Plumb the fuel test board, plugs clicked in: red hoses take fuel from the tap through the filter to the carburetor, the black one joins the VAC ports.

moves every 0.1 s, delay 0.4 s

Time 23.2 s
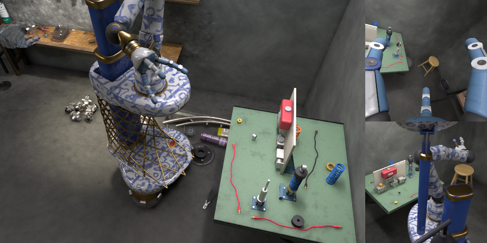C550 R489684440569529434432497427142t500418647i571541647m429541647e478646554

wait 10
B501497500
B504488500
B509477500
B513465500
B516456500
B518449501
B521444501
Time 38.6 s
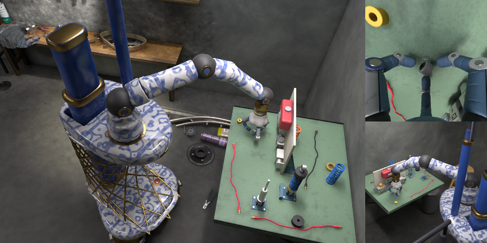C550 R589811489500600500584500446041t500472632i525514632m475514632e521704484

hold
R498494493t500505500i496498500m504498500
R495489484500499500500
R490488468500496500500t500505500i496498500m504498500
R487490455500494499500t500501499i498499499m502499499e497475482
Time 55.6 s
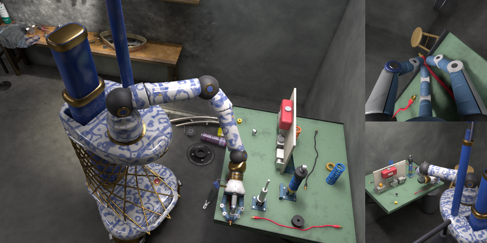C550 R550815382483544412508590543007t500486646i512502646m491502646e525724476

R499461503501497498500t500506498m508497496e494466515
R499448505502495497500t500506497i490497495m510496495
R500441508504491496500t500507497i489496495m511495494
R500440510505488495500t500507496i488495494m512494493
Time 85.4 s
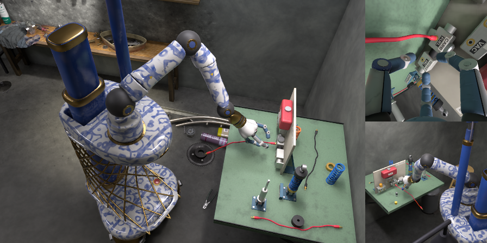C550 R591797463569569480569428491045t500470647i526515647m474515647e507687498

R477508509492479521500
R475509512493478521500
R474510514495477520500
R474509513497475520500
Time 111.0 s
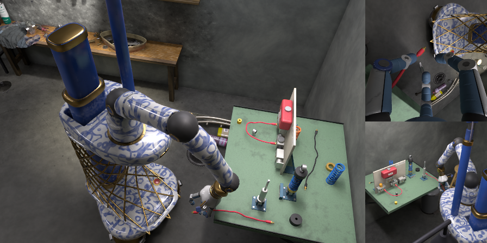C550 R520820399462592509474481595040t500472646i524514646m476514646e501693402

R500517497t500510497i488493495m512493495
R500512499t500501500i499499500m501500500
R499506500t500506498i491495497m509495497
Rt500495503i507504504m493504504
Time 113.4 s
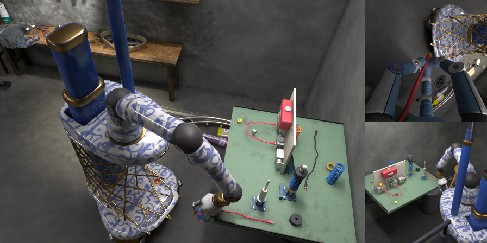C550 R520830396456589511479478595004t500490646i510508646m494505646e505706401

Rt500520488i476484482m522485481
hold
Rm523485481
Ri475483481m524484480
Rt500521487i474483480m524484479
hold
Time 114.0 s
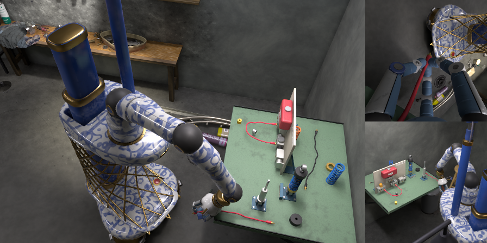C550 R520830396456589511479478595004t500492646i510508646m494505646e505706401

R500495500t500522486i474482479m525483478
R500486500i473482479
R501470501499501499500t500523486i473482478m526483477
R501454502498502499500t500523485i472482477m526483476
R502443503497504498500t500524484i471481475m528482474
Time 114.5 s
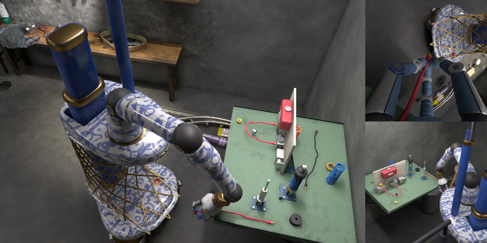C550 R520830396455589511479478595003t500492646i510508646m494505646e505706401

R504439504495507497500
R506439506492510495500
R508440508490513493500
R510443510490515491500
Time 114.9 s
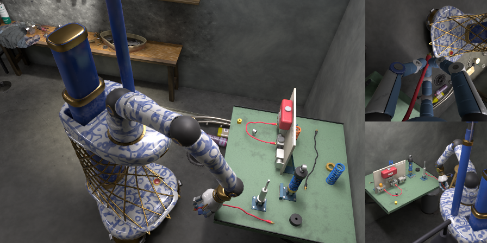C550 R521818396457590510480480596003t500492646i510508646m494506646e502695402

R511445511490518490500
R510445511492519489500
R511445510493519488500
R511445510495520488500
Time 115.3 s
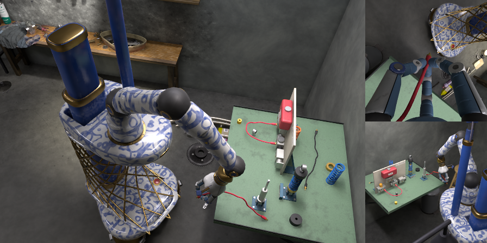C550 R524789399467594504495494600003t500492646i510508646m495505646e491667414

R511445511497520488500
R511446510500520487500
R511445511502521487500
R512449515503521488500
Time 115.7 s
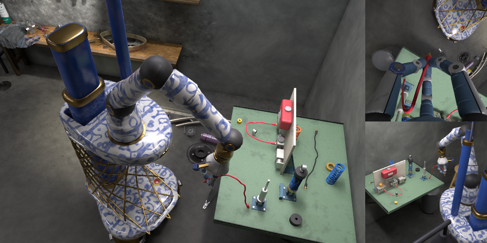C550 R529766403484599498523505597003t500492646i510508646m495505646e477651427

R514456521505521488500
R515466531507521488500
R516480540509521489500
R518491548510520490500
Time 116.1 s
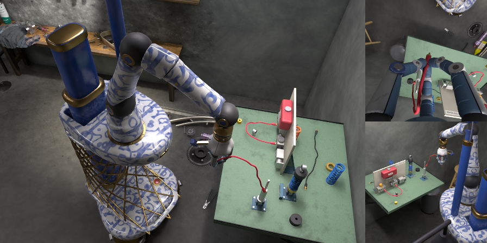C550 R535742408502600500552499585003t500492646i510508646m495505646e464643439

R518499552510519491500
R518503554510518491500
R518505554511518491500
R518505554512517492500
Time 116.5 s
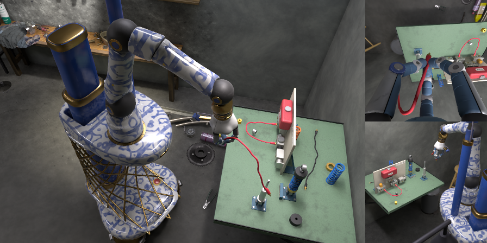C550 R542729423519598507575480564003t500492646i510508646m495506646e457640447

R518505554513517492500
R518505554513516492500
R518505555514516493500
R517505554515515494500
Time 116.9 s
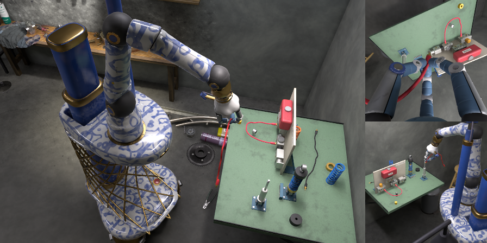C550 R550730447534593515585463537003t500492646i510508646m495506646e455640452

R518504554516515494500
R518505554516514494500
R518505555517514495500
R518505554517513495500
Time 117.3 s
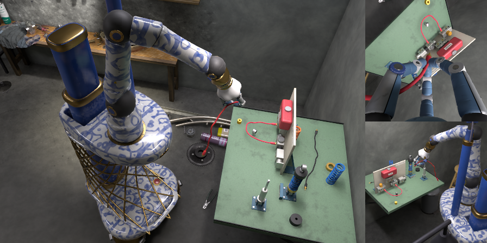C550 R557731467546586521587451511003t500492646i509508646m495506646e455640454

R518505555518512495500
R519508553518513496500
R520514550519514496500
R520523541516515494500
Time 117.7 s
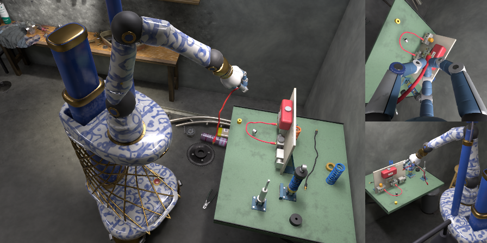C550 R565733493559575530581447475003t500492646i509508646m495506646e464641455

R520535525513516493500
R519544512509517493500
R520550502506518493500
R519553497503518493500
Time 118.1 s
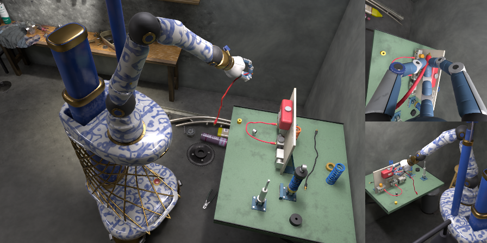C550 R574737514570563534569453446003t500492646i509508646m495506646e480647459

R519555495502518493500
R519556493502519492500
R519557494501519492500
R519556494500519492500
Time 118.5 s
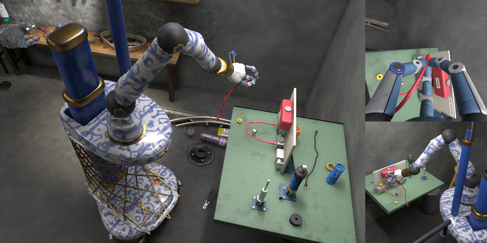C550 R582753518581554524551456426003t500492646i509508646m495506646e496658463

R519557494500519492500
R520556493500517493500
R522553493499513495500
R520542494499509496500
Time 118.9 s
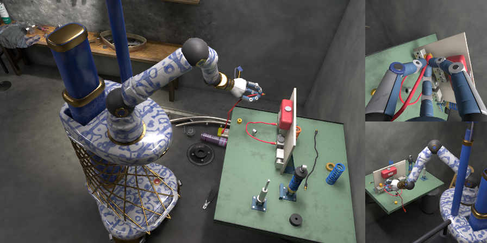C550 R591779514590544498520454413003t500492646i509508646m495506646e517687476

R514529496499505498500
R508517498499502499500
R504508499
hold
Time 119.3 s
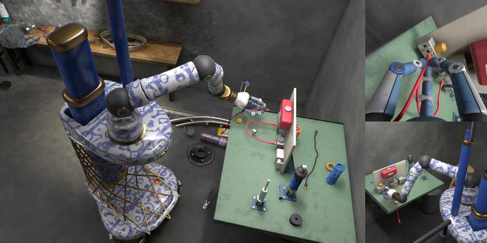C550 R599799511590536478497454412003t500492646i509508646m495505646e522708484

hold
hold
hold
hold
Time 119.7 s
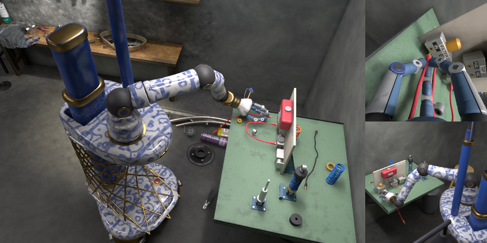C550 R604807509590534472491453412003t500492646i509508646m495505646e522719486

hold
R504501498499500499500
R508502496498500498500
R510503496497500498500
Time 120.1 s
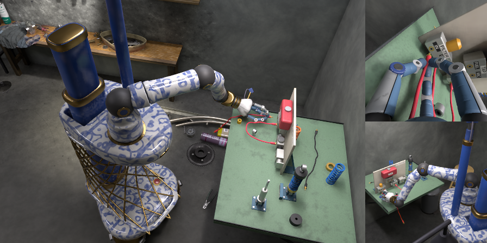C550 R604807509590534473491453412003t500492646i509508646m495505646e522719486

R509502496497500498500
R506501497
hold
hold
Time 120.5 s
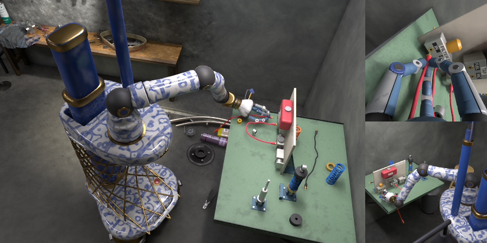C550 R606808508590533472490452413003t500492646i509508646m494505646e522721487

hold
hold
hold
hold
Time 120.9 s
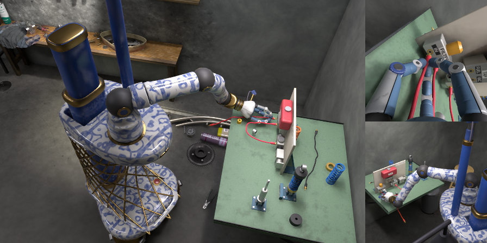C550 R608809507591530471490449414003t500492646i509508646m494505646e522724487

hold
R502500499
R504500499
R505500499
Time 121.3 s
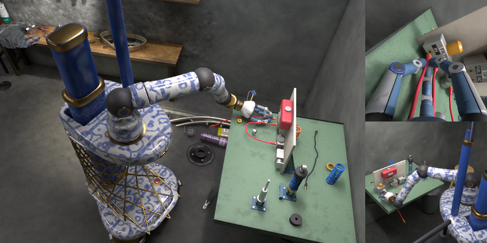C550 R608809507591530471490450414003t500492646i509508646m494505646e522724487

R505499499
R507500498
R508501497
R510501496
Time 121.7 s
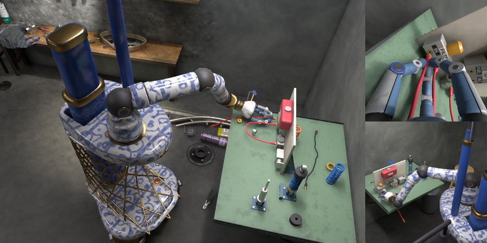C550 R609809507591530471490450414003t500492646i509508646m494505646e522724487

R511501495
hold
hold
hold
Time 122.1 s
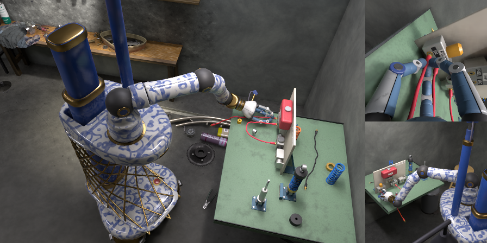C550 R610809507591530471490450414003t500492646i510509646m494505646e522725487

hold
hold
hold
R508502495
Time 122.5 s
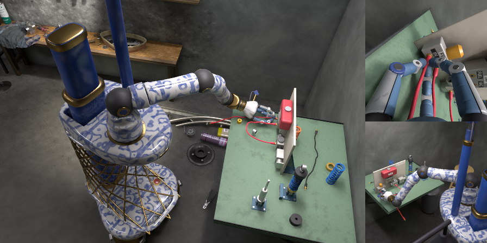C550 R611808507591530471490450414003t500492646i510509646m494505646e522725487

R509501496
R504501498
R498500499
R497500500
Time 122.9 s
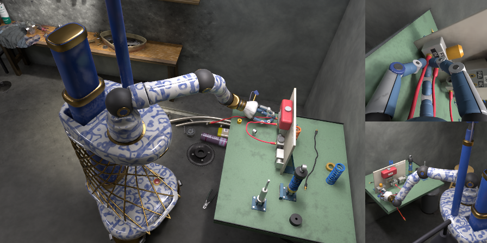C550 R611808507591530471490450414003t500492646i510509646m495505646e522725486

hold
hold
hold
hold
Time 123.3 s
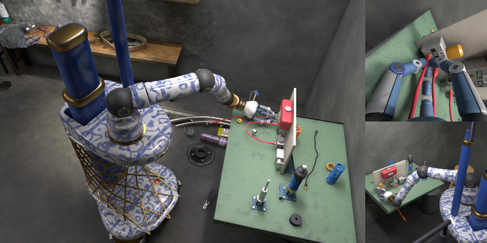C550 R611808507591530471489450414003t500492646i510508646m495505646e522725487

R499501499t500521486i474482478m525484478
R500501499t500509493i485489489m512491489
Rt500495499i500497498m496500498
Rt500490501i506501501m490504501
Rt500491502i507501501m489505502
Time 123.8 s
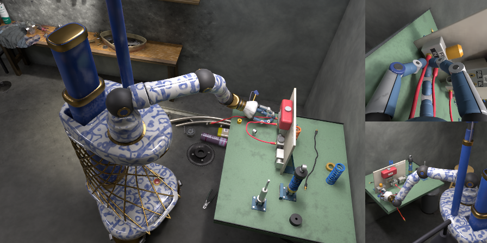C550 R611808507591530471489450414003t500492646i510508646m495505646e522725487

Rt500493501m489506502
Rt500498500m492505501
Ri500501500
R499498500t500498500i502502500m494504500
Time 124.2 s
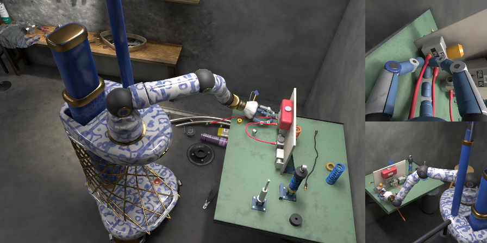C550 R611809507591530471489450414015t500484646i514509646m488507646e522725487

R496491501501501501500t500492500i507505500m490506500
R491483501503502503500t500488500i510506500m487508499
R483474501508504508500t500491500m489507499
R476469501513507513500t500495500m493505499
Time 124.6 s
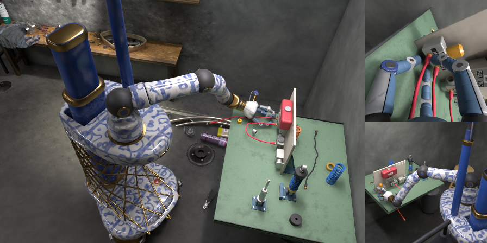C550 R611809507591530471490450414024t500481646i516509647m480511647e522725487

R473471501516510517500
R473476502518511520500m500502500
R474481502519512520500m502501501
R475485502519514519500m506497501e499477471
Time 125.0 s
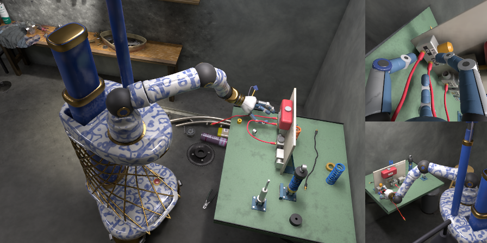C550 R606801508587540471490456411047t500470646i525515647m468517646e523715484

R476488502519516519500m506496501
R477490501519517518500m505496500
R478492501518519517500m503498500
R478495502517521516500
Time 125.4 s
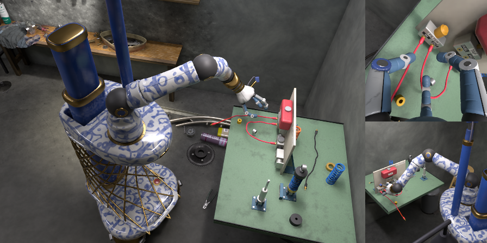C550 R592791509564572474482481404050t500470646i526515647m468519646e521694471

R479498502517523514500
R479500501516525513500
R480502501514526513500
R481505502512527512500
